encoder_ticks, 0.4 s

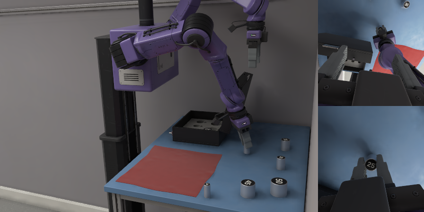R joints 110 10 35 104 69 32 -118, 479 -52 47, 26 15 -96, 49 -87 0, 24. L joints 150 -8 34 83 12 -81 60, 493 2 363, 0 0 -100, 0 -100 0, 94. Torso joints 818. Base. Camera 667 -1396 608, -37 89 -28, 93 37 -5
3300,2157,2444,3229,2832,2416,707,24,3759,1962,2431,2994,2184,1128,2733,94,818,0,0,2048

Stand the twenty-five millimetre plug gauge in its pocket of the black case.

3425,2231,2427,3403,2807,2406,678,1,3760,1963,2432,2996,2184,1128,2733,94,818,0,0,2048
